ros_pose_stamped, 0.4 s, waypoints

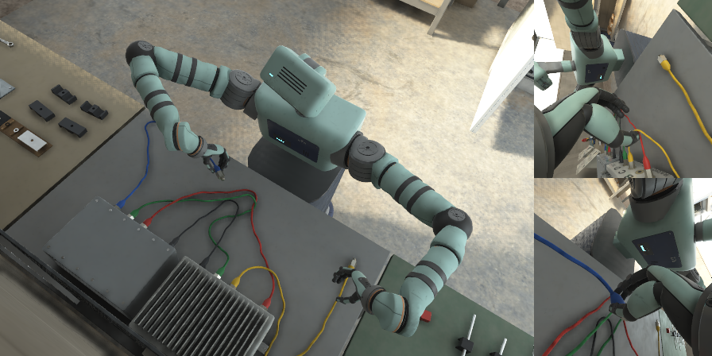R 343 -148 106, 13 25 -96, -90 44 -1, 13, tips 13 25 104, 20 50 105, 6 51 105. L 486 341 156, 28 -44 -85, 85 53 0, 34, tips 13 -16 104, 20 -62 105, 5 -63 105. Base. Camera 877 270 1141, -49 -22 -85, -54 84 9
right_pose: {position: {x: 0.3428, y: -0.1478, z: 0.1059}, orientation: {x: -0.524, y: 0.839, z: 0.072, w: 0.125}}
right_gripper: {position: 0.0129}
right_thumb: {thumb_x: 0.0134, thumb_y: 0.0252, thumb_z: 0.1042}
right_index: {index_x: 0.0203, index_y: 0.0504, index_z: 0.1051}
right_middle: {middle_x: 0.0060, middle_y: 0.0510, middle_z: 0.1053}
left_pose: {position: {x: 0.4862, y: 0.3408, z: 0.1557}, orientation: {x: 0.465, y: 0.842, z: -0.130, w: 0.241}}
left_gripper: {position: 0.0343}
left_thumb: {thumb_x: 0.0125, thumb_y: -0.0157, thumb_z: 0.1041}
left_index: {index_x: 0.0202, index_y: -0.0624, index_z: 0.1051}
left_middle: {middle_x: 0.0054, middle_y: -0.0628, middle_z: 0.1051}
base: {forward: 0.0000, left: 0.0000, turn_left: 0.000}

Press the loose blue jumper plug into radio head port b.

right_pose: {position: {x: 0.3689, y: -0.0062, z: 0.1027}, orientation: {x: -0.302, y: 0.941, z: 0.047, w: 0.145}}
right_gripper: {position: 0.0007}
right_thumb: {thumb_x: 0.0145, thumb_y: 0.0436, thumb_z: 0.0980}
right_index: {index_x: 0.0181, index_y: 0.0416, index_z: 0.1015}
right_middle: {middle_x: 0.0050, middle_y: 0.0404, middle_z: 0.1006}
left_pose: {position: {x: 0.4864, y: 0.3414, z: 0.1555}, orientation: {x: 0.465, y: 0.842, z: -0.130, w: 0.241}}
left_gripper: {position: 0.0353}
left_thumb: {thumb_x: 0.0124, thumb_y: -0.0158, thumb_z: 0.1041}
left_index: {index_x: 0.0203, index_y: -0.0629, index_z: 0.1049}
left_middle: {middle_x: 0.0055, middle_y: -0.0628, middle_z: 0.1049}
base: {forward: -0.0001, left: 0.0000, turn_left: 0.000}
